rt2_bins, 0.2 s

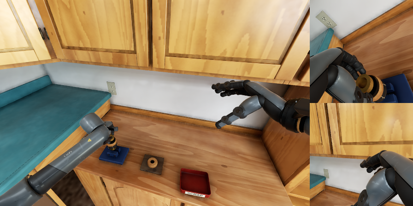R 478 -45 514, 19 75 -64, 92 9 38, 96, tips 17 -13 122, 29 106 123, 6 107 125, -18 107 121. L 539 421 159, -1 0 -100, -92 -39 1, 40, tips 16 -18 124, 26 -76 125, 6 -74 124, -13 -41 58. Base. Camera 134 28 722, 79 26 -55, 31 -95 0

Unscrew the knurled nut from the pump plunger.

0 128 128 128 128 128 128 0 128 128 128 128 128 128 128 128 128 128 128 128 128 128 128 128 129 46 148 128 128 127 128 128 128 128 128 128 128 128 131 128 128 128
